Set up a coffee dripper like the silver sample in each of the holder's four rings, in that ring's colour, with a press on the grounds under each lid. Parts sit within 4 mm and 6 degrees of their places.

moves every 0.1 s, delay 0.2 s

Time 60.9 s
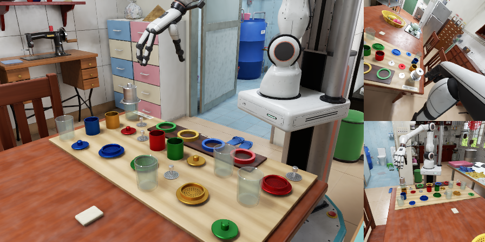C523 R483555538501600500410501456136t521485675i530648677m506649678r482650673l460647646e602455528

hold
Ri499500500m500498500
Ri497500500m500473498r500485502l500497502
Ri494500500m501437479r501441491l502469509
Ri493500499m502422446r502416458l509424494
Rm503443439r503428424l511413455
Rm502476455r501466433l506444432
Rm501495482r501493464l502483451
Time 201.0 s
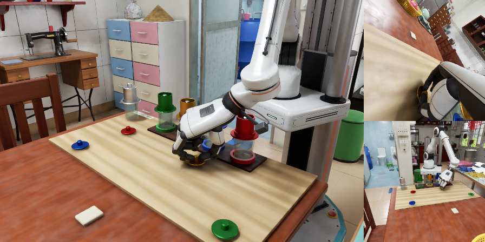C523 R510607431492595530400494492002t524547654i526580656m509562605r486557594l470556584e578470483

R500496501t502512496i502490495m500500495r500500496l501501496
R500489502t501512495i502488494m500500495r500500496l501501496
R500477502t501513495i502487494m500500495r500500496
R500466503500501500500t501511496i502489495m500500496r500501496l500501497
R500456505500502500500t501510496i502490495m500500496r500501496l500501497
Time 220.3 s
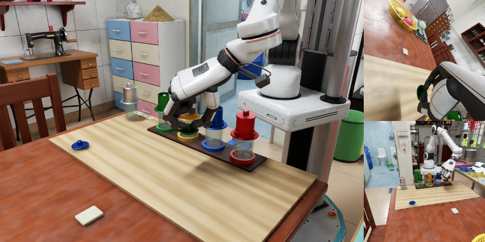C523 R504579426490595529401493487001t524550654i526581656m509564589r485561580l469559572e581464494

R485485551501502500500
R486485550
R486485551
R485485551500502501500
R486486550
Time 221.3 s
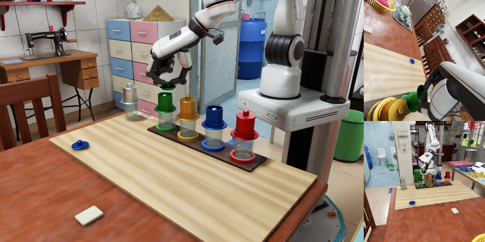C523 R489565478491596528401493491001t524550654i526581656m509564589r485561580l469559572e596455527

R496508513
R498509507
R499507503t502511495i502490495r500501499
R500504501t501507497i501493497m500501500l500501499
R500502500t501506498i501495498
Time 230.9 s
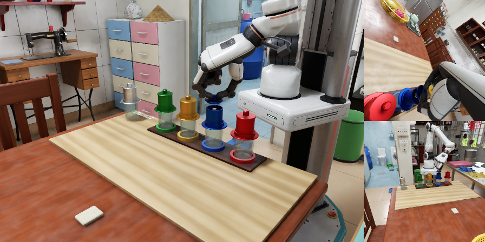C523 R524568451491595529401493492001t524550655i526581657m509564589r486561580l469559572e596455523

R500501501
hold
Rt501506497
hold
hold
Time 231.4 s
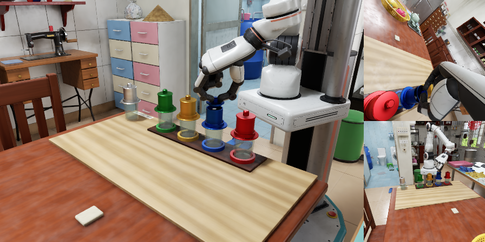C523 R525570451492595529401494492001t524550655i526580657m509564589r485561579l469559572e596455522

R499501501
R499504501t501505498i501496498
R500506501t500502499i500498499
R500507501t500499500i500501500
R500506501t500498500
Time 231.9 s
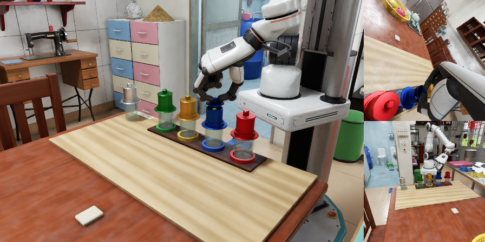C523 R524571451492595529401494492001t524550655i526580657m509564589r485561579l469559572e595455522

R500503501t500498500i500502500
Rt500497500i500503500
Rt500496500i499507500m500499503r500499502l500499502
Rt500497500i499505500m500499508
Rt500499500m500497510r500497508l501497507
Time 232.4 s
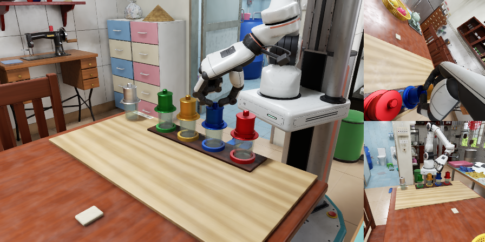C523 R525573451492595529401494492005t524547655i526583657m509564589r485561579l469559572e595455520

Rt500501500m500498510r500498505l501499504
R500494501m499500508r500498509l501498508
R500486501t500499500i500502500m500500503r500499507
R502473501t500493500i499507499m500501503r500499506l501499506
R505464502t500488500i499511499m500501503r500500503
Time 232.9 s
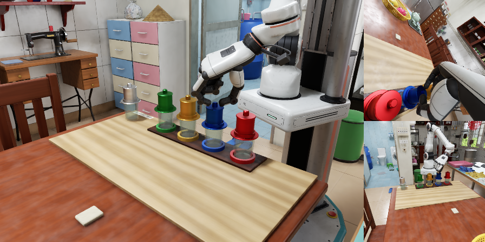C523 R525573451492595529401494492008t524545655i525588657m509561602r486558587l469557579e595455521

R513460502
R519461503t499494500
R519470503
R516481502
R510490501
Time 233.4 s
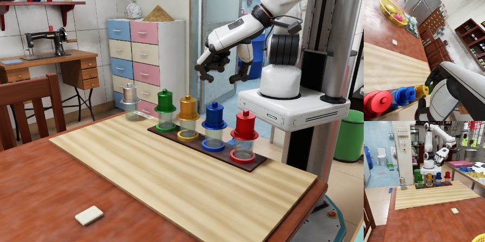C523 R530554452491595528401493492026t524534655i524599656m509562606r486557593l470556585e599455532

R504496501
R501499501
hold
hold
hold
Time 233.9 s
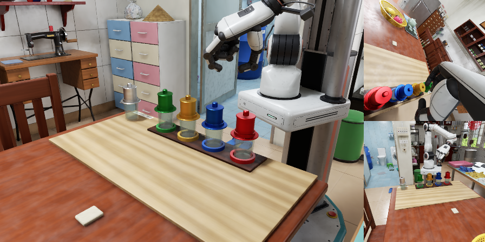C523 R534548452491595529401493492026t523533655i524600656m509562606r486557593l470556585e600455536

hold
hold
hold
hold
hold
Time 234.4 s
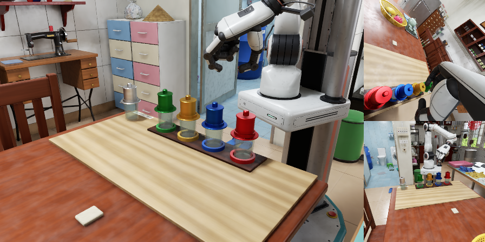C523 R535548452491595529401494492026t523533655i524600656m509562606r486557593l470556585e600455535

hold
hold
hold
hold
hold
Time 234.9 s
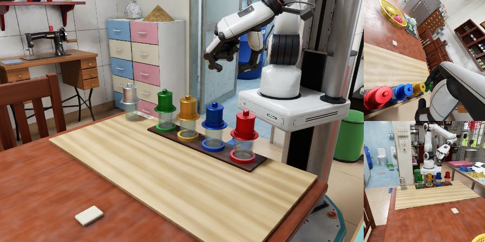C523 R535548452492595529401494492026t523533655i524600656m509562606r486557593l470556585e600455535

done
